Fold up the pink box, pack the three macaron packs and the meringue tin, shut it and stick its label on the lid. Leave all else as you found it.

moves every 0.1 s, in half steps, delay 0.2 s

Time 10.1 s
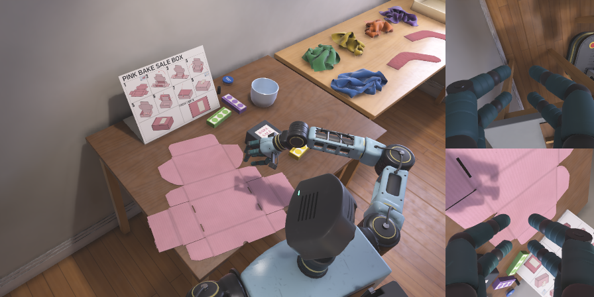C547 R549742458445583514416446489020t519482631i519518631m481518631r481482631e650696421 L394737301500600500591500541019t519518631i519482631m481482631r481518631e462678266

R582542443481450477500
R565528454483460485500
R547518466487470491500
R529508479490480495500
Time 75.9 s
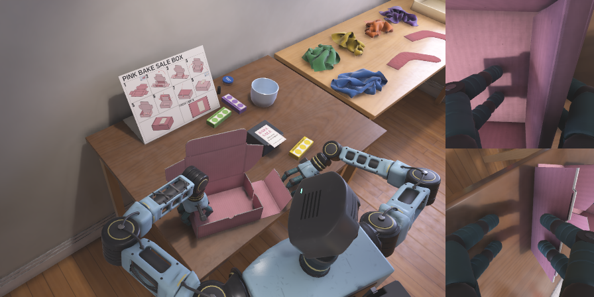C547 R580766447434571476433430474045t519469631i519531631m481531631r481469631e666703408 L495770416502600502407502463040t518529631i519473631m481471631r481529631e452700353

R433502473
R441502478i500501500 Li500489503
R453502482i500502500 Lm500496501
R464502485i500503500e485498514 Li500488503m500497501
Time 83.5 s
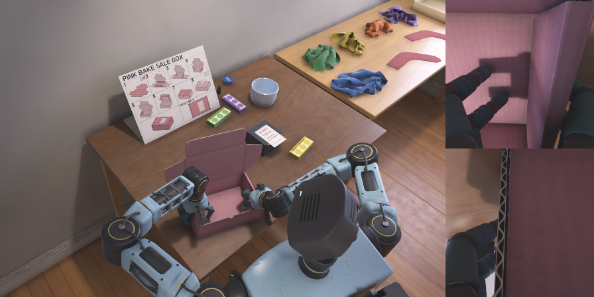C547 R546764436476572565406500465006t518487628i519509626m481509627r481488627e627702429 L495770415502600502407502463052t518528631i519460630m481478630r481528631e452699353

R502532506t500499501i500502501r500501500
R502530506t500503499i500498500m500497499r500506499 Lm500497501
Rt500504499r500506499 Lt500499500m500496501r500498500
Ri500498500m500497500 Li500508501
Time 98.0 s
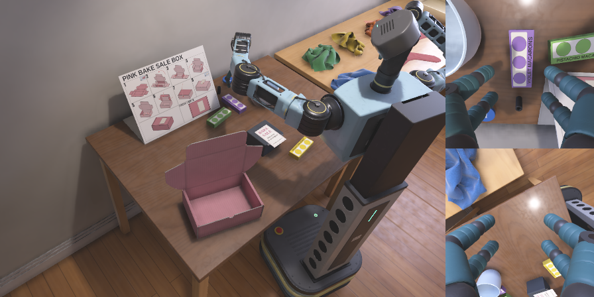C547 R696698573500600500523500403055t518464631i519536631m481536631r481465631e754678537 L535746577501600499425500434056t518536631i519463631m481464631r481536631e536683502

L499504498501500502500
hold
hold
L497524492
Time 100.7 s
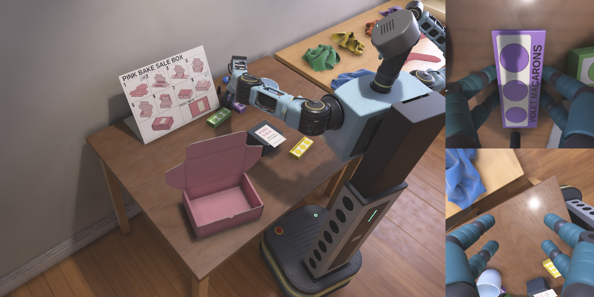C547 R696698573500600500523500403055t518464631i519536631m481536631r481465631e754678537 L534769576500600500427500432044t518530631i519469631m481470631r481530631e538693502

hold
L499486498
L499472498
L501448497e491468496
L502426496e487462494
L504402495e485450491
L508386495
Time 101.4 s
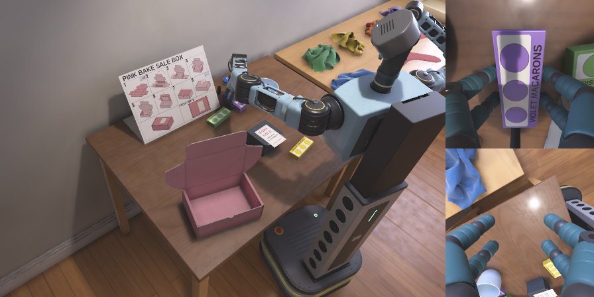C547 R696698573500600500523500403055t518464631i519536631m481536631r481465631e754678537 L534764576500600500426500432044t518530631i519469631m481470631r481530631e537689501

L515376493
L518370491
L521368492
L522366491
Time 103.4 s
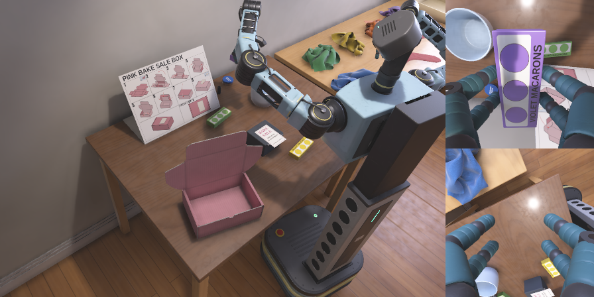C547 R690698575500600500531500405055t518464631i519536631m481536631r481465631e751678543 L537704563500600499432500427044t518530631i519469631m481470631r481530631e537663488

B481488569
B481487572
B482488572
L502500499 B483488567
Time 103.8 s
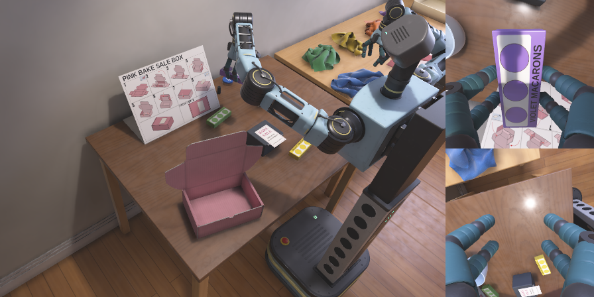C547 R675698577500600500550500413055t518464631i519536631m481536631r481465631e741678558 L527704534500600500449500414044t518530631i519469631m481470631r481530631e543663460

B484489560
B486491550
B490494539
B494496525
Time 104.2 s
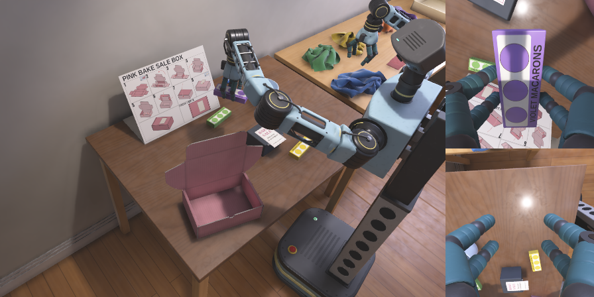C547 R661698576500600500565500424055t518464631i519536631m481536631r481465631e729678570 L524704507500600500465500406044t518530631i519469631m481470631r481530631e553664437

hold
hold
hold
hold
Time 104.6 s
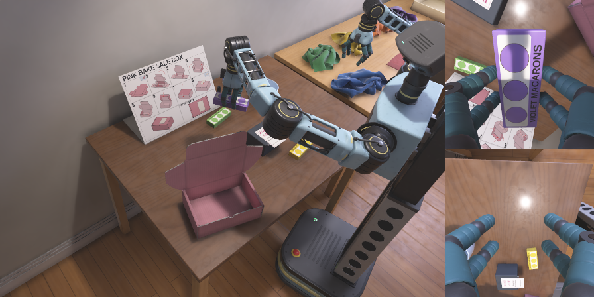C547 R658698576500600500568500427055t518464631i519536631m481536631r481465631e725678572 L524704501500600500469500405044t518530631i519469631m481470631r481530631e555664432

hold
hold
hold
hold
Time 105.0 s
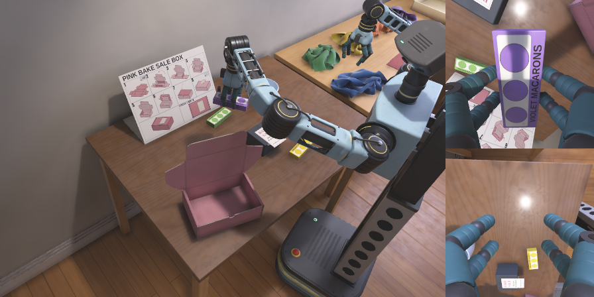C547 R658698576500600500568500427055t518464631i519536631m481536631r481465631e726678572 L524704501500600500469500405044t518530631i519469631m481470631r481530631e555664432

L547498466
L592498432
L625498402e493502369
L632498388e504502367
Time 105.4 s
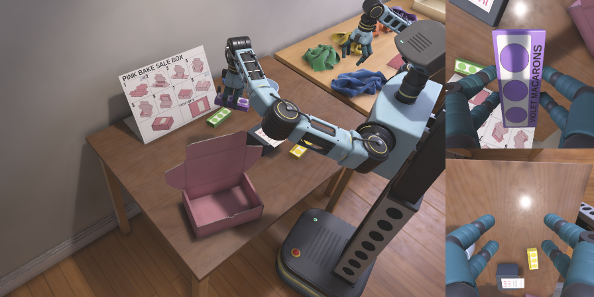C547 R658698576500600500568500427055t518464631i519536631m481536631r481465631e726678572 L529704497500600500469500405044t518530631i519469631m481470631r481530631e554664425

L624498379
L613500372
L598500360
L582502349
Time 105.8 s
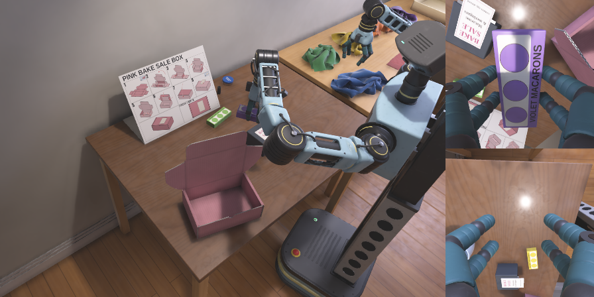C547 R658698576500600500568500427055t518464631i519536631m481536631r481465631e726678572 L550704478499600501469500405044t518530631i519469631m481470631r481530631e555665403

L557516348
L531536355498502497500
L496566370498516497500
L464594383496534498500
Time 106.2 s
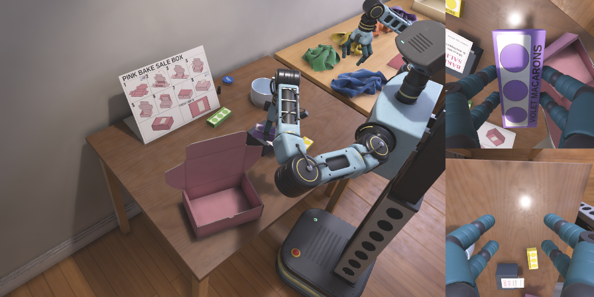C547 R658698576500600500568500427055t518464631i519536631m481536631r481465631e726678572 L560706454499600501469501405044t518530631i519469631m481470631r481530631e564672380

L441610395497558499500
L429616407498576501500
L416608428498586501500
L405600451498588501500
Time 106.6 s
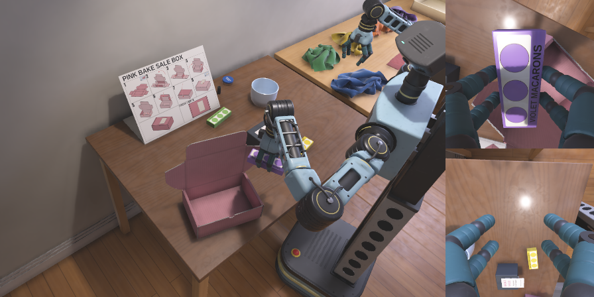C547 R658698576500600500568500427055t518464631i519536631m481536631r481465631e725678572 L551723436501600501445501417044t518530631i519469631m481470631r481530631e577680365

L392590479499588503500
L387580498499584503500
L417554503500562504500
L453528501
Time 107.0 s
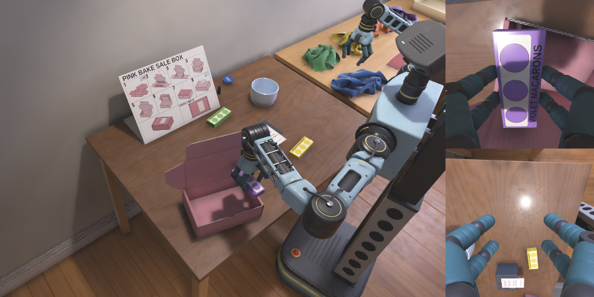C547 R658698576500600500568500427055t518464631i519536631m481536631r481465631e725678572 L535738431502600500412502453044t518530631i519469631m481470631r481530631e575681367

hold
hold
hold
hold
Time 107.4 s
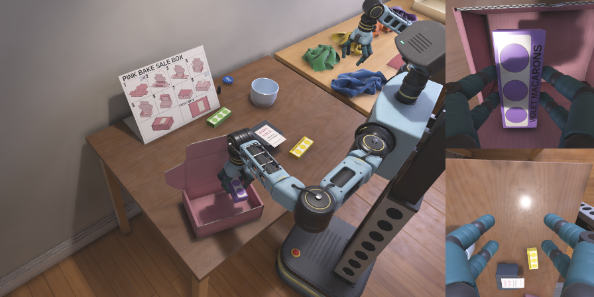C547 R658698576500600500568500427055t518464631i519536631m481536631r481465631e726678572 L529742432500600500406501467044t518530631i519469631m481470631r481530631e572681369

L501524497498496501500
L501550494500492500500
L503568493500492500500
L501574497
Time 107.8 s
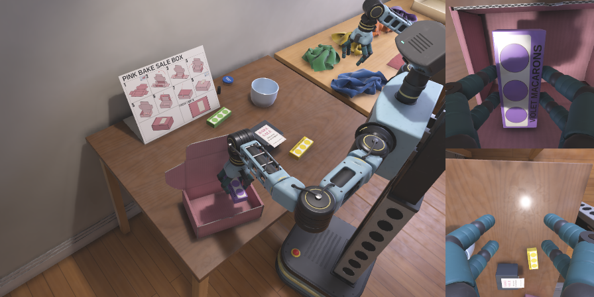C547 R658698576500600500568500427055t518464631i519536631m481536631r481465631e726678572 L528745431500600500406500465044t518530631i519469631m481470631r481530631e572682369

L500574500
L501574502
L501572502e484504515
L501566502
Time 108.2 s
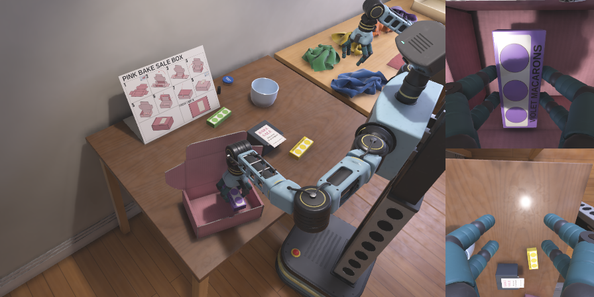C547 R658698576500600500568500427055t518464631i519536631m481536631r481465631e726678572 L528758431500600500407500463044t518530631i519469631m481470631r481530631e571684371

L503552501
L503536501
L502518499
hold
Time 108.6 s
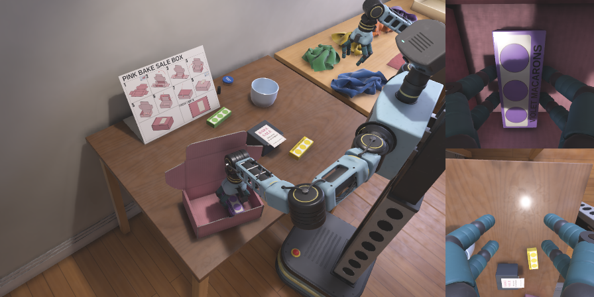C547 R658698576500600500568500427055t518464631i519536631m481536631r481465631e726677572 L528768432500600500407500463044t518530631i519469631m481470631r481530631e568684373

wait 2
Lt500498500i500503500m500503500r500497500
Lt500499500i500499500m500499500r500499500
Lt500502500i500498500m500498500r500502500
Lt500504500i500496500m500496500r500504500
Lt500505500i500496500m500496500r500505500
Lt500504500
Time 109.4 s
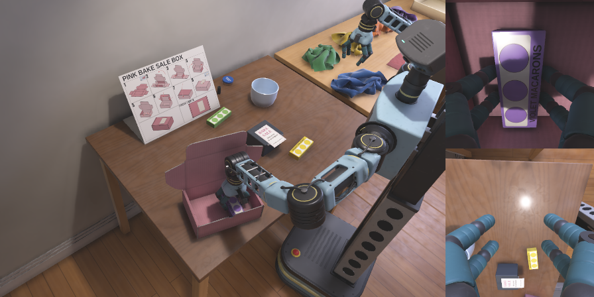C547 R658698576500600500568500427055t518464631i519536631m481536631r481465631e726677572 L528768432500600500407500463047t518531631i519468631m481468631r481531631e568684373

Lt500503500
hold
Lm500499500
hold
L502490499
L502476499
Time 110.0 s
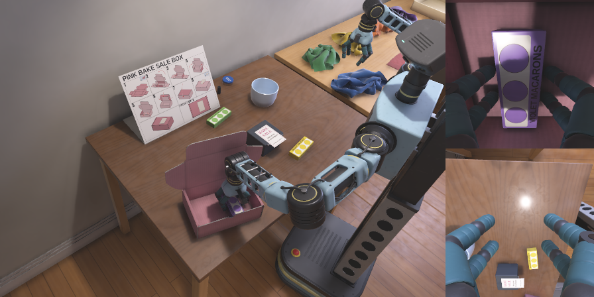C547 R658698576500600500568500427055t518464631i519536631m481536631r481465631e726677572 L528769432500600500407500463055t518536631i519464631m481465631r481535631e568684373

L502450499
L502424499
L503398498
L508378495
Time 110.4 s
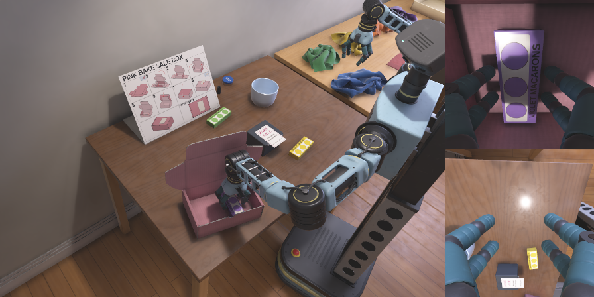C547 R658698576500600500568500427055t518464631i519536631m481536631r481465631e726677572 L528764432500600500407500463055t518536631i519464631m481465631r481535631e570683371

L524368501499506498500
L551370517499518498500
L578376533499532498500
L598384542500540500500
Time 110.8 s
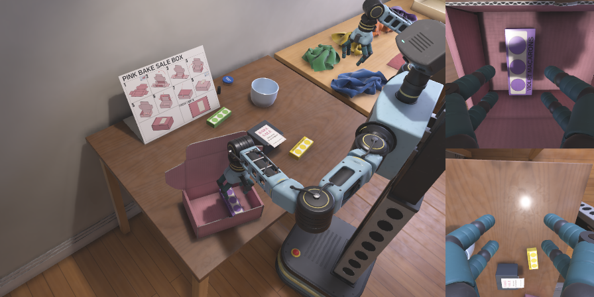C547 R658698576500600500568500427055t518464631i519536631m481536631r481465631e726677572 L530744432500600501406500465055t518536631i519464631m481465631r481535631e573681368

L605388547499542498500
L609390549499544498500
L593392562499538498500
L566394579499530498500e445454566
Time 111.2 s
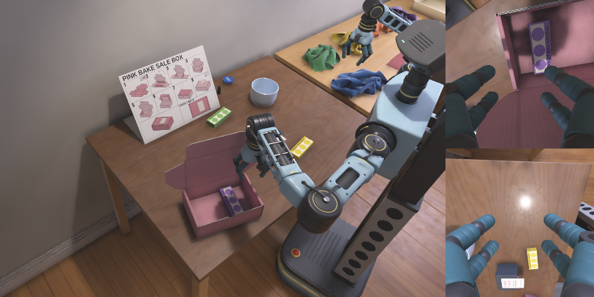C547 R658698576500600500568500427055t518464631i519536631m481536631r481465631e726677572 L546725439499600500401499485055t518536631i519464631m481464631r481535631e573679368

L531408601
L502428622
L474454630
L449476625502502499500
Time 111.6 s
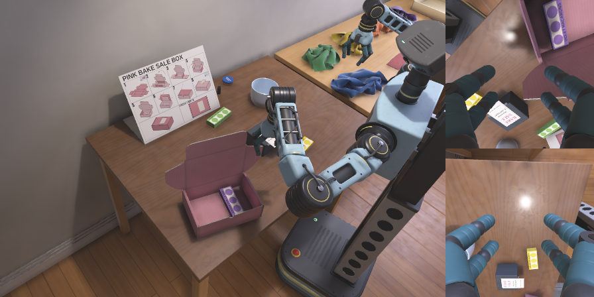C547 R658698576500600500568500427055t518464631i519536631m481536631r481465631e725678572 L555708452499600500400499501055t518536631i519464631m481464631r481535631e563671381

L425490609
L403498594
L391500586e478488599
L385502580e484486602
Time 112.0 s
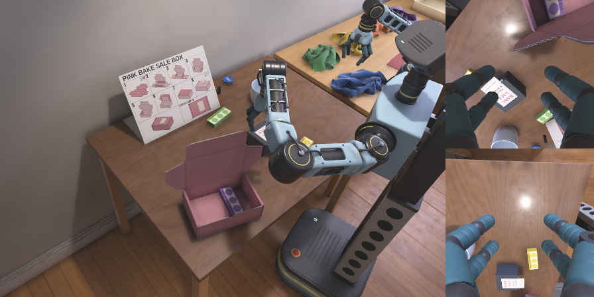C547 R658698576500600500568500427055t518464631i519536631m481536631r481465631e726678572 L547704472501600499400501502055t518536631i519464631m481464631r481535631e555666401

L382502579
L382502579
L403502564
L440502540
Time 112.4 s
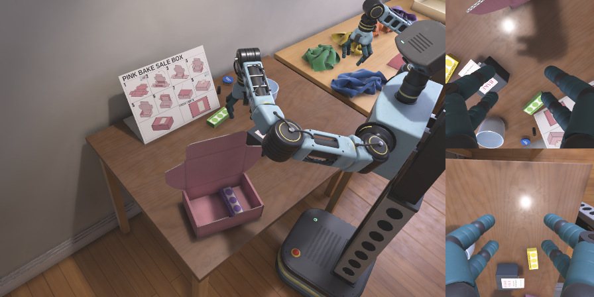C547 R658698576500600501568500427055t518464631i519536631m481536631r481465631e726678572 L528704486502600500400502502055t518536631i519464631m481464631r481536631e553664419

hold
hold
L498498497
hold
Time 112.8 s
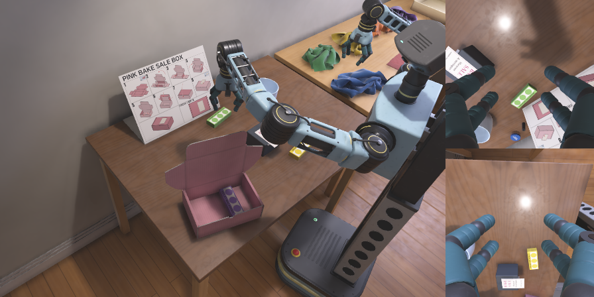C547 R658698576500600500568500427055t518464631i519536631m481536631r481465631e726678572 L518704494501600500400501502055t518536631i519464631m481464631r481536631e554665428

hold
B501500499
B505499490
B513497473
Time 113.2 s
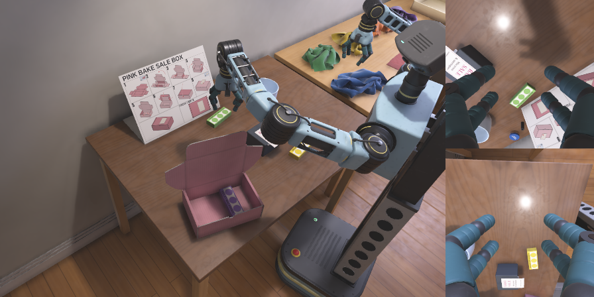C547 R658698576500600500568500427055t518464631i519536631m481536631r481465631e726678572 L518704494500600500400500502055t518536631i519464631m481464631r481536631e554665428

B521494456
B527492445
B529491440
B528492442
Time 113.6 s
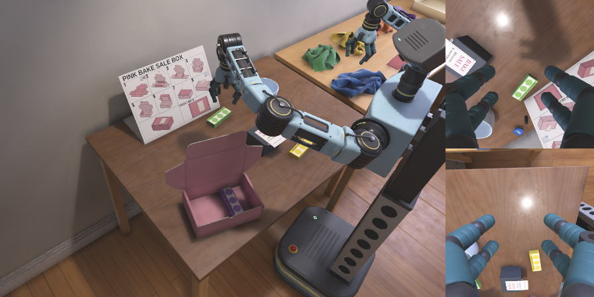C547 R665697581500600501561500420055t518464631i519536631m481536631r481465631e734678571 L518704512500600501401500512055t518536631i519464631m481464631r481536631e546665448

B523494450
B516496465
B508498483
hold
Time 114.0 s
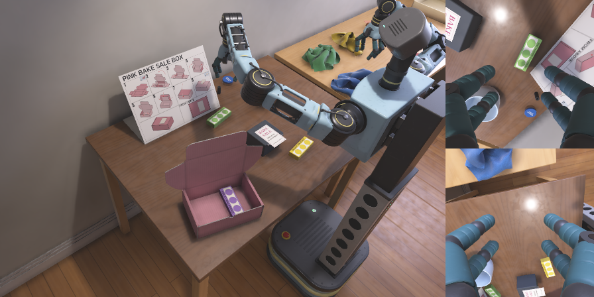C547 R678698591500600500547500412055t518464631i519536631m481536631r481465631e744678568 L522704547500600500404500528055t518536631i519464631m481464631r481536631e540664475

hold
hold
hold
hold
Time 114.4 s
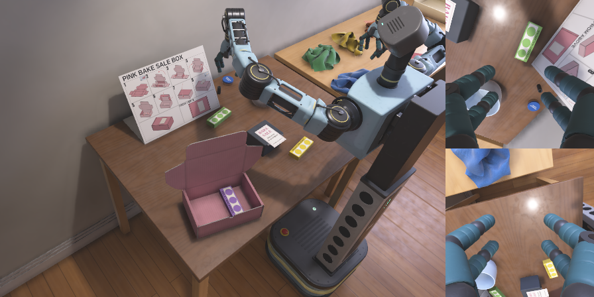C547 R680698590500600500545500411055t518464631i519536631m481536631r481465631e744678568 L523704549500600500404500529055t518536631i519464631m481464631r481536631e540664476

hold
hold
hold
L495544496500510500500
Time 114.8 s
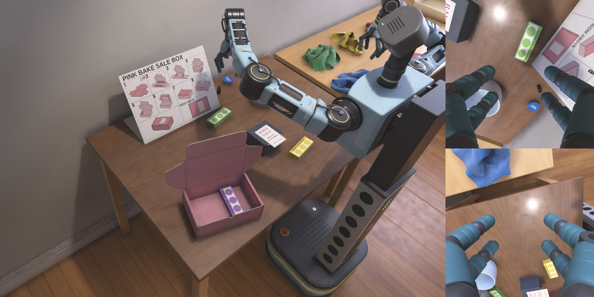C547 R680698591500600500545500411055t518464631i519536631m481536631r481465631e744678568 L523704550500600500404500529055t518536631i519464631m481464631r481536631e540665476

L488590496500522500500
L483624496500530500500
L482634495500534500500
L482636495500534500500e493554493
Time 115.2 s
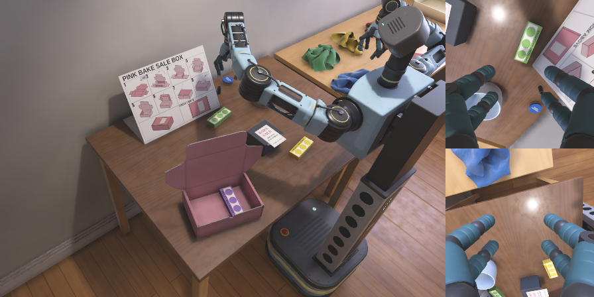C547 R680698591500600500545500411055t518464631i519536631m481536631r481465631e744678568 L522712549500600500407500536055t518536631i519464631m481464631r481536631e538670475

L484638494503534501500e493554497
L484638494503534501500e498552501
L484630494501532502500
L487592494501522502500
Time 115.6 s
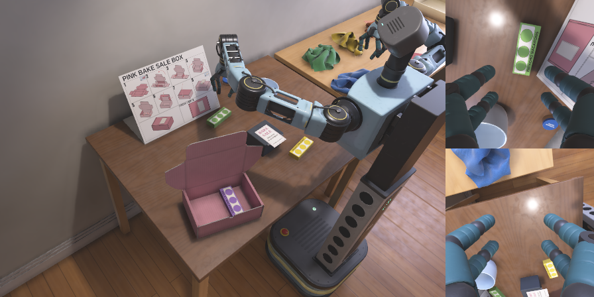C547 R680698591500600500545500411055t518464631i519536631m481536631r481465631e744678568 L519735549501600500415501553055t518536631i519464631m481464631r481536631e537679475

L493550497501512502500
hold
hold
hold
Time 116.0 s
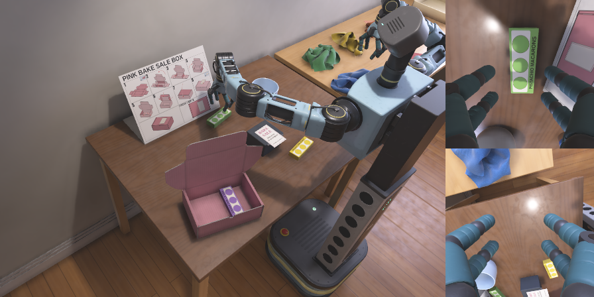C547 R680698591500600500545500411055t518464631i519536631m481536631r481465631e744678568 L516750549500600500423500563055t518536631i519464631m481464631r481536631e537684475

L501498497
L500512500
L498534501
L499554503
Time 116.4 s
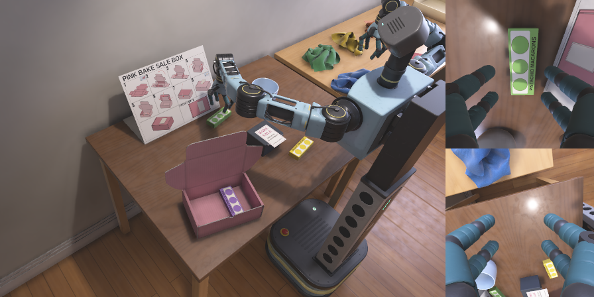C547 R680698591500600500545500411055t518464631i519536631m481536631r481465631e744678568 L517750549500600500423500563055t518536631i519464631m481464631r481536631e537684475

L498564504
L499564503500498500500
L500560500
L501552497
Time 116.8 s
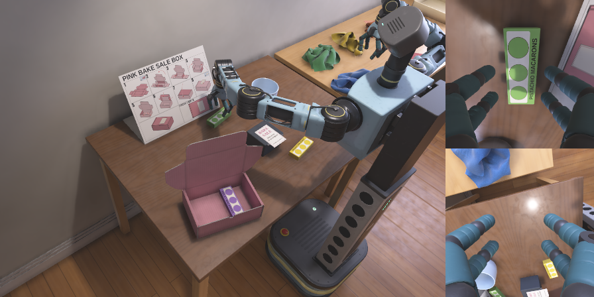C547 R680698591500600500545500411055t518464631i519536631m481536631r481465631e744678568 L516760550500600500423500563055t518536631i519464631m481464631r481536631e539689478

L501542497
L501530497
hold
L501506497
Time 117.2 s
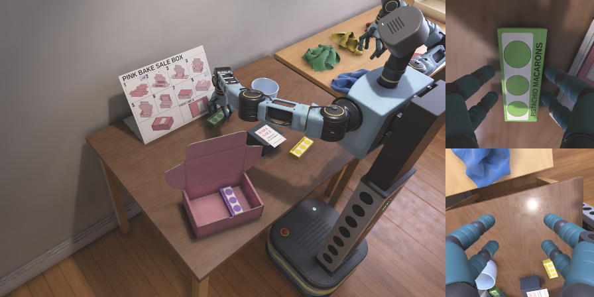C547 R680698591500600500545500411055t518464631i519536631m481536631r481465631e744678568 L516768550500600500422500563055t518536631i519464631m481464631r481536631e540693480

hold
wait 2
Lt500495500i500505500m500505500r500495500
hold
Lt500495500m500505500r500495500
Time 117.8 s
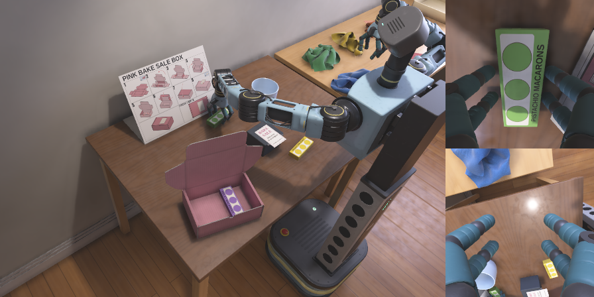C547 R680698591500600500545500411055t518464631i519536631m481536631r481465631e744678568 L516769550500600500422500563055t518536631i519464631m481464631r481535631e540693480

Lt500495500i500505500m500505500r500495500
Lt500495500i500505500m500505500r500495500
Lt500499500i500501500m500502500r500498500
Lt500497499i500506499m500507499r500494499
Li500507499r500493499
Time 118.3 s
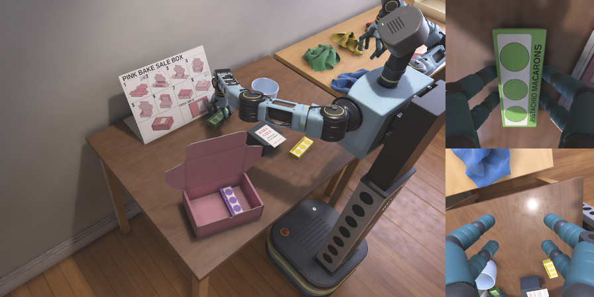C547 R680698591500600500545500411055t518464631i519536631m481536631r481465631e744678568 L516769550500600500422500563044t518530631i519470631m481470631r481530631e540693480

Lt500496499
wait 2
L501486497
L501472497
L501446497
L503422498500498500500e490460492
L514398503500486500500e490448492
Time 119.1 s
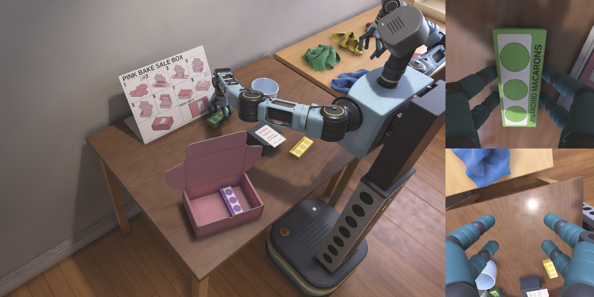C547 R680698591500600500545500411055t518464631i519536631m481536631r481465631e744678568 L516766550500600500422500563044t518530631i519470631m481470631r481530631e539692479

L525380506500470500500
L539366509500454500500
L551358513501444497500
L558354513499436498500
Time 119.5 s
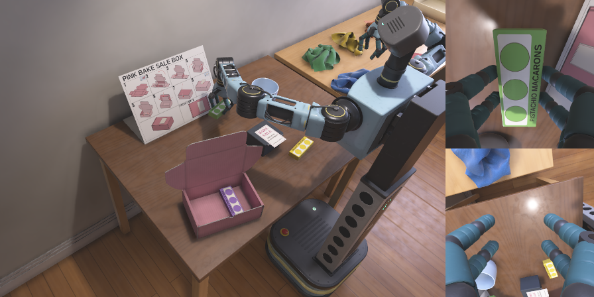C547 R680698591500600500545500411055t518464631i519536631m481536631r481465631e744677568 L519750550499600500416499555044t518530631i519470631m481470631r481530631e537683476

L561356511499436498500e509434511
L565362506499452498500
L568370502500470500500
L574378498
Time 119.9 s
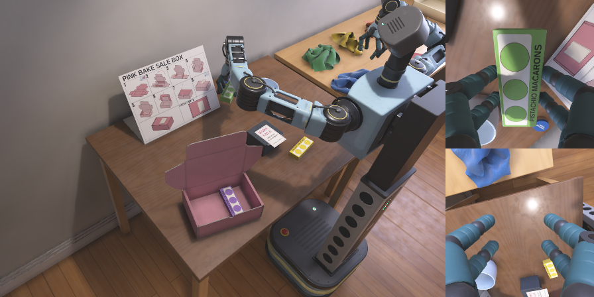C547 R680698591500600500545500411055t518464631i519536631m481536631r481465631e744678568 L528726553500600500403500523044t518530631i519470631m481470631r481530631e538672476

L572390494
L553422495
L530458495
hold
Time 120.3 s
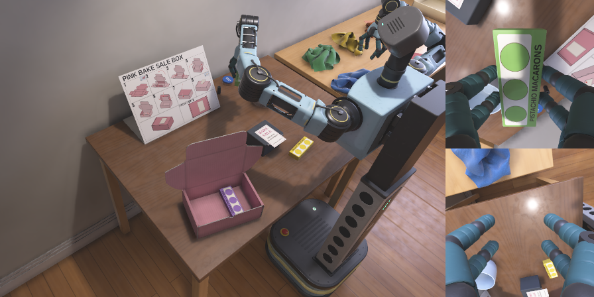C547 R680698591500600500545500411055t518464631i519536631m481536631r481465631e744678568 L539707553499600501401499514044t518530631i519470631m481470631r481530631e540665477

hold
hold
hold
B499500503
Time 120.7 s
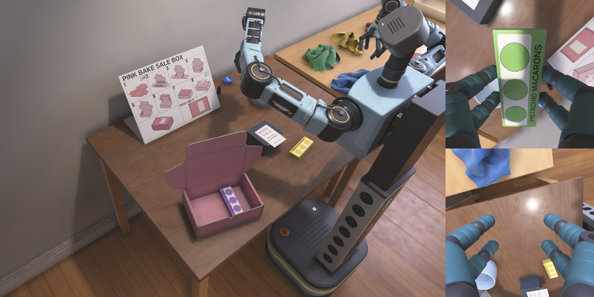C547 R680698591500600500545500411055t518464631i519536631m481536631r481465631e744678568 L542704552500600500401500514044t518530631i519470631m481470631r481530631e540664477

B497499513
B493497528
B490496542
B487495554
